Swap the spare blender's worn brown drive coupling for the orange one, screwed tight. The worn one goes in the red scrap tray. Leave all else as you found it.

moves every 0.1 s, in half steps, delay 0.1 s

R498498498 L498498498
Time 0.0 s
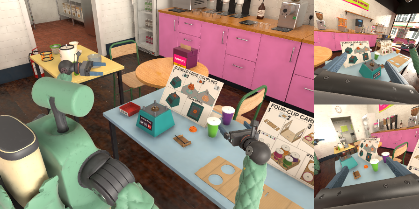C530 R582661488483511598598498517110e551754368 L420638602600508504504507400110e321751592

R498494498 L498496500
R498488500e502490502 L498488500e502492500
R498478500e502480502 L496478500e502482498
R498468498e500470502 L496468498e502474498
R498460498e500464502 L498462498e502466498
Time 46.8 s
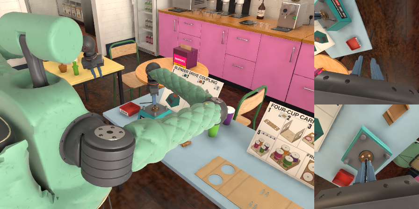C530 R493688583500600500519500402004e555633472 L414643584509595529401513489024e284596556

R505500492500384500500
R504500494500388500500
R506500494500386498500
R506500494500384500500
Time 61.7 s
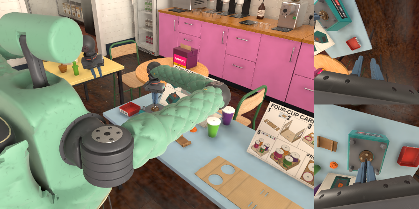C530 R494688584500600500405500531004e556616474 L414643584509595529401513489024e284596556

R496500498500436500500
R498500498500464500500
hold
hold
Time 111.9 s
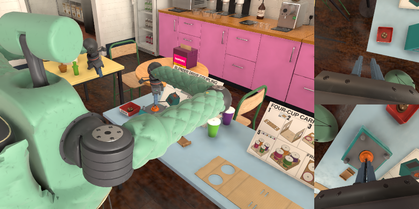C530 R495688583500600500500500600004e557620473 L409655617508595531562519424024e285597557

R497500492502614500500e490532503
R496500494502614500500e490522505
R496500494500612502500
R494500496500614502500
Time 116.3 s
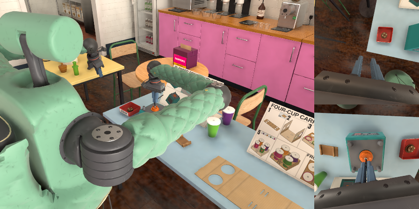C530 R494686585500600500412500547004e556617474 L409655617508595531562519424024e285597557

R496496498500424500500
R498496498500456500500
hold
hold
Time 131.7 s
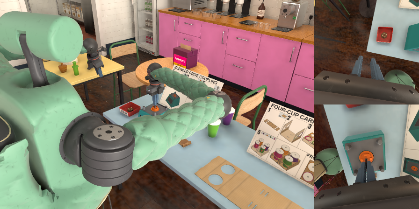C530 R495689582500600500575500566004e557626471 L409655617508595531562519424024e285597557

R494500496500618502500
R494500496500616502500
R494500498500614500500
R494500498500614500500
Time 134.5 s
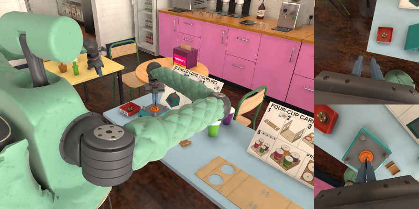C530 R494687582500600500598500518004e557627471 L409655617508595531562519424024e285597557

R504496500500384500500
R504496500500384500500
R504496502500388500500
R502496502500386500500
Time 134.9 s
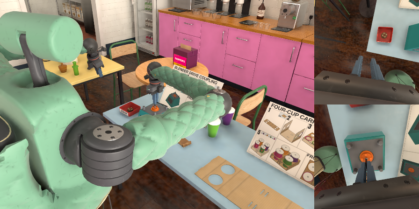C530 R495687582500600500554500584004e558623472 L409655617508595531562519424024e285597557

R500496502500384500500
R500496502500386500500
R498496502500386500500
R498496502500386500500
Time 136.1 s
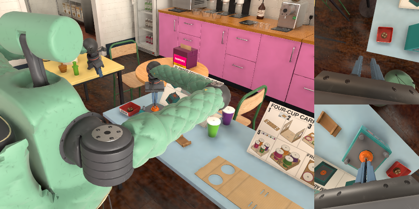C530 R494687585500600500400500494004e556617474 L409655617508595531562519424024e285597557

R500496496500500500500
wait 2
R500498498
R500502498
R500506496
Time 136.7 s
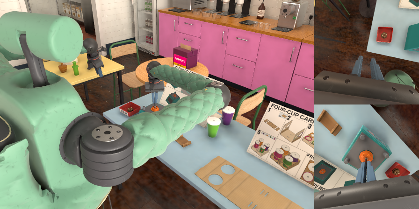C530 R494687585500600500400500493004e556617474 L409655617508595531562519424024e285597557

R500508496500504500500
R502504496502528500500
R502500498502558500500
R504500496500586500500e487522509
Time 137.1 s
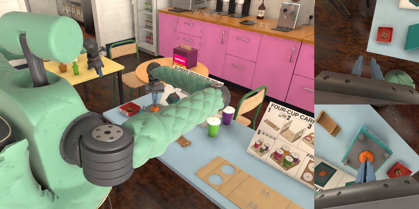C530 R494689585500600500400500500004e556618474 L409655617508595531562519424024e285597557

R504500496500604500500
R504500494500612500500
R504500494500612500500
R503500492500614500500
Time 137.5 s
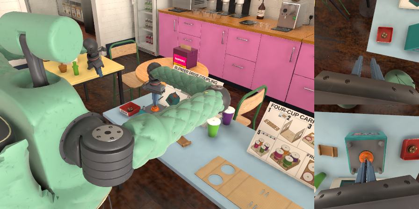C530 R495689584500600500423500564004e556620474 L409655617508595531562519424024e285597557

R503500492502612500500
R501500492502612500500
R501500492502614500500
R499500492500612500500
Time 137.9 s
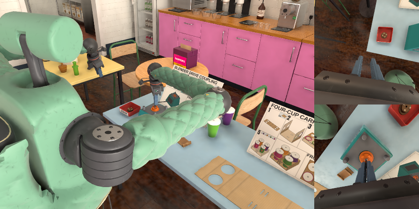C530 R495689583500600500495500600004e557623472 L409655617508595531562519424024e285597557

R497500492500614502500
R496500494500612500500e488532503
R494500494500614500500
R494500494502614500500
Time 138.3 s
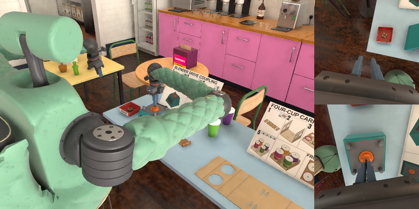C530 R495689582500600500569500572004e557626472 L409655617508595531562519424024e285597557

R494500496502612500500
R494500496500614502500
R494500498500614502500
R494500500500612500500
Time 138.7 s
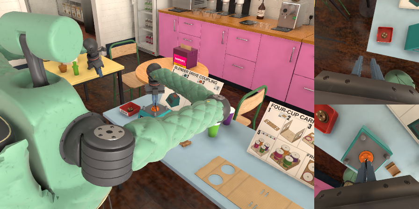C530 R494689582500600500600500499004e557630471 L409655617508595531562519424024e285597557

R494500500500614500500
R496500502502614500500
R496500502502614500500
R498500502500614502500
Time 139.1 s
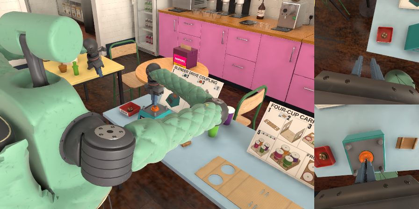C530 R493689582500600500568500427004e555634471 L409655617508595531562519424024e285597557

R498500502500614502500
R500500502500616500500
R500500502500608500500
R500500502502598500500
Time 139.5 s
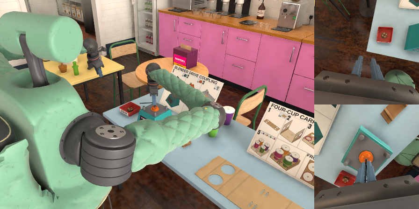C530 R493689583500600500492500400004e553639472 L409655617508595531562519424024e285597557

R500496500502562500500
R500490498
R498486496500482502500
R498484496500446500500
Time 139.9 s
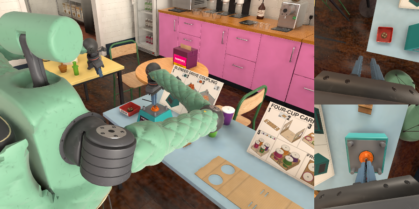C530 R493689584500600500448500415004e552642471 L409655617508595531562519424024e285597557

R498486494500414500500
R499494492500392500500
R501496492500386500500
R503498492500386500500 L500496496500500502500
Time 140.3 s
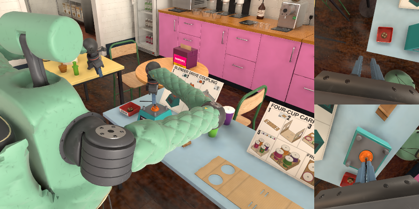C530 R492687583500600500500500400004e554638472 L409655617508595531562519424024e285597557

R505498492500386500500
R505498492500388500500
R504494494502388500500 L500496498
R504496494502388500500
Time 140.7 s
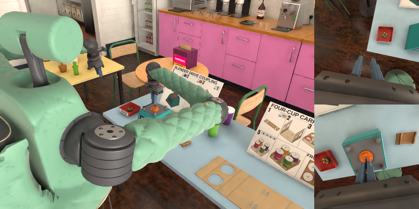C530 R493687582500600500574500433004e556632472 L409655617507595531562520424024e286597558

R504496494500400500500
R502496496500420500500
R502496496500448500500
R500496496500478500500
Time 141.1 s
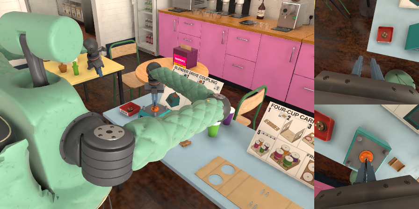C530 R494687582500600500600500497004e557628471 L409655617507595531562520424024e286597558

R500496498500494500500
hold
L500496496
hold
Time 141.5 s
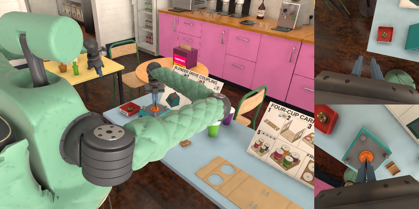C530 R494687582500600500600500508004e557628471 L409655617507595531562520424024e286597558

R500500496
R500502496
R500506496
R498506496500508500500
R498504496500522500500
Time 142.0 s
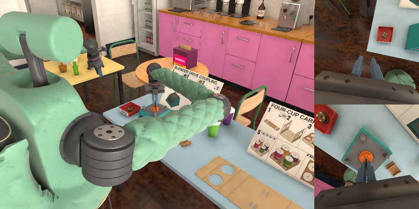C530 R494689582500600500600500507004e557628471 L409655617507595531562520424024e286597558

R498502498500538500500
R496500498500552502500
R496500498500564502500e483526509
R496500498500568500500
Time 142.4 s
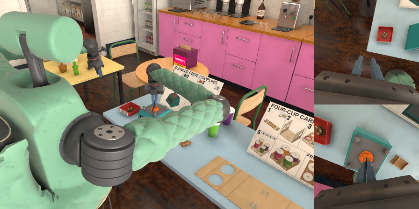C530 R494689582500600500597500477004e557630471 L409655617507595531562520424024e286597558

R496500498500568500500
R496500498500566500500
R498500498500558500500
R498500498500542500500
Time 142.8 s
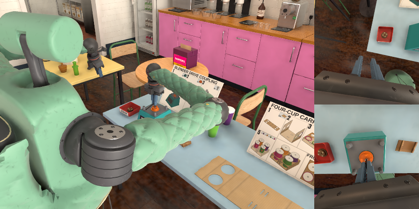C530 R493689582500600500577500436005e556633471 L409655617507595531562520424024e286597558

R498500498500524500500
hold
R500500496500506500500
hold
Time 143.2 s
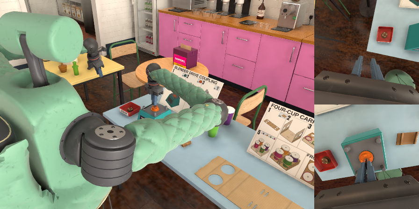C530 R493689582500600500567500426005e555634471 L409655617507595531562520424024e286597558

hold
L511500487500500498500
L526506474502500496503
L551514456503500492500
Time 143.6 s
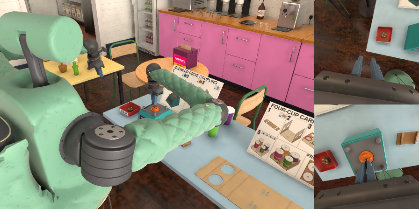C530 R493689582500600500567500425005e555634471 L410655615508595531562519424024e286597558

L573522437505500488500
L588526426507500482500e546478533
L590528424508500478500e550480534
L592528424508502475500e552484534
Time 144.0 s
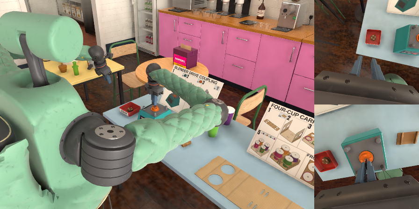C530 R493689582500600500567500425005e555634471 L426661603517592535564517425027e292594562

L592532420508502473500e560490536
L592532420508502473500e565494539
L592530422508502475500e573496543
L592530422508502475500e583500546
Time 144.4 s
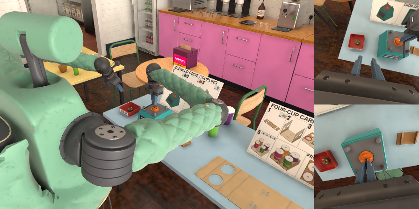C530 R493689582500600500567500425005e555634471 L445668588534585540566509426027e302591569

L590528424508500476500e593506547
L584528426505500480500e595512545
L579526434505502484500e595516541
L570526445503502488500e596514535
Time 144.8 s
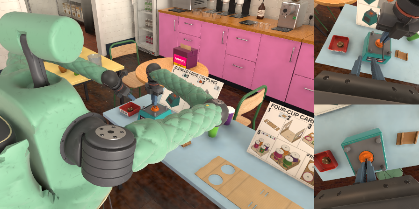C530 R493689582500600500567500425005e555635471 L463674573546577544567502426027e320592579

L559528462e586516528
L547532487500500496500e565516521
L538538507
L529538516
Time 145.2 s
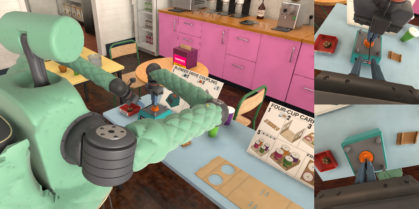C530 R493689582500600500567500425005e555634471 L476682568550575544567500425027e338594585

L521528516
L513518509
L508508505502500500473
hold
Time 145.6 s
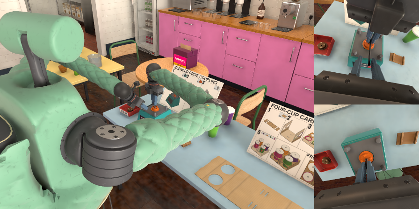C530 R493689582500600500567500425005e555634471 L480688571550575544566500425027e343598586

hold
hold
R500500496
hold
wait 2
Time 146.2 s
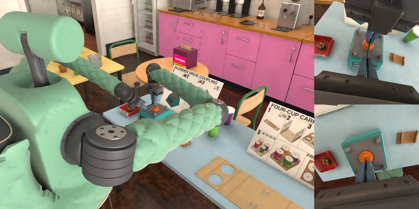C530 R493689582500600500566500425004e555634471 L480688571550575544566500425004e344598586

R500500496500502500500 L498498502500504500500
R500500496500508500500 L496498504500508500500
R498500496500514500500 L491498507500514500500
R498500496500520500500 L489498511500520502500
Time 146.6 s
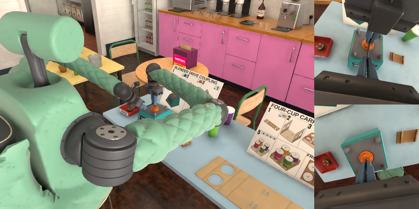C530 R493689582500600500563500422004e555634472 L480688571552575542563500423004e342598586

R498500498500524500500 L489498513502524502500e459512491
R498500498500526500500 L489498515502526502500
R498500498500526500500 L489498515502526500500
R498500498500526502500 L491496517500526500500e471502490
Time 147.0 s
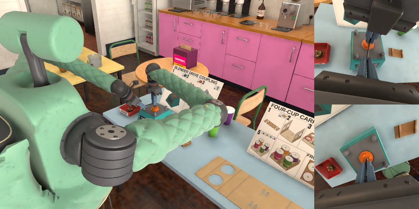C530 R493689583500600500548500412004e554635472 L478688574558575532548500412004e333599584

R500500496500526502500 L491496517502526500500e469512490
R500500496500526500500 L491498517502526500500
R498500496500526500500 L493498518502526500500
R498500496500526500500 L493498518502526500500e492488497
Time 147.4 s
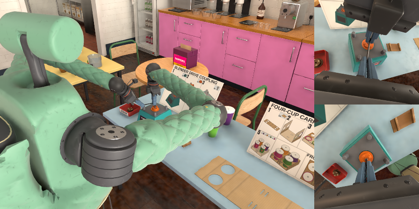C530 R493689583500600500531500405004e554637472 L476688577563575520531499405004e326599581

R500500496500526500500e487516507 L493498520502526500500e492496499
R498500498500526500500 L495498520502526500500e500496498
R498500496500526500500 L495498520502526500500e500494500
R500500496500526502500 L497498520502526500500e504496502
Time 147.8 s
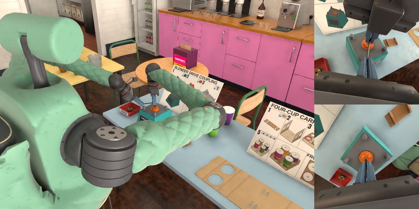C530 R493689583500600500512500401004e553639472 L476688580566575507512499401004e323597580

R500500496500528502500 L497498520502526500500e506506502
R500500496500526500500 L499498520502526500500e502522502
R500500496500526500500 L499498520502526500500e512516505
R500500496500526500500 L499498520502526500500e518510507
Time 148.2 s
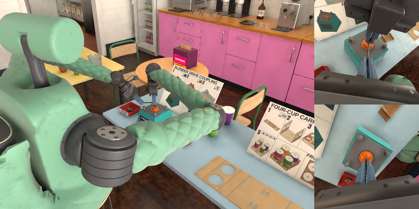C530 R493689583500600501493501400004e553640472 L475688584566575494493499400004e322598580

R500500496500526500500 L501498520502526500500e516516507
R500500496498526500500 L501498520502526500500e518524507
R498500496498526500500 L503498520502526500500
R500500496500526500500 L503498520502526500500
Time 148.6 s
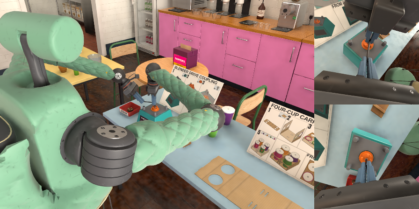C530 R493689584500600500474500403004e552641472 L476688587564575482474499403004e323601580

R500500496500526500500 L505498518502526500500
R500500496500524500500 L505498518504524498500
R500500496498518500500 L503498514504518498500
R498500496498512500500 L503498512502512500500
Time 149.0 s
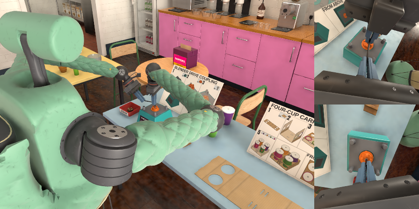C530 R493689584500600501457501410004e552642471 L477688591560574471458499409004e326604581

R498500496500506500500 L499498508502506500500
L500498506
hold
L500498504502502500500
hold
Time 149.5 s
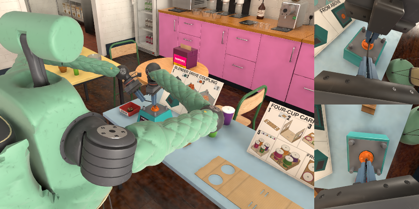C530 R493689584500600501454501411004e552642472 L477688591559574469455499411004e327605582

R498500496500496502500 L498498502502496500500
R498500496500490502500 L496498498502490500500
R498500494500482500500 L493498491502484500500
R498500494500476500500 L491498485502478500500
R498500494500478500500e491502507 L491496485502478502500e498484500
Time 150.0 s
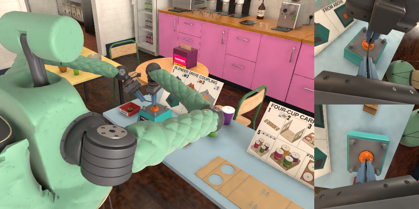C530 R493689584500600500460500408004e552642472 L477688591561574473461499408004e326605581

R498500494500484500500 L495496488500484502522e506488502
R500500496500490500500 L496496494500492502500
R500500496
hold
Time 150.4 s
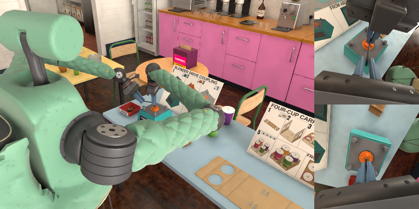C530 R493689584500600501471501404004e552641471 L476688589564574481472500404026e324602580

hold
hold
L496490498
L490484499
R498498496 L480474503
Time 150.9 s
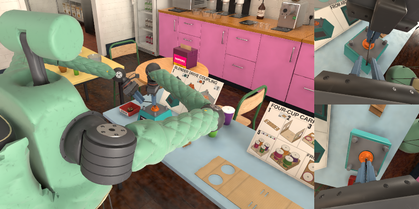C530 R493689584500600501472501404004e552641471 L476688589564575481472500404026e323601580

R500494496 L474466504
R500486496 L471456506
R504474496500496502500 L474448504502502498504
R512458497502486502500 L490440501506510494500
